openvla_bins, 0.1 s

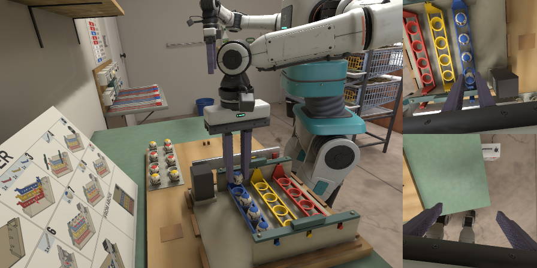R 50 -293 1057, 7 92 39, 13 -40 91, 128. L 83 93 544, 7 92 39, -97 15 -18, 25. Base. Camera 396, -7 -92 -39

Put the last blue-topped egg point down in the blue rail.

128 128 128 128 128 128 255 129 134 130 128 128 128 43 128 128 128
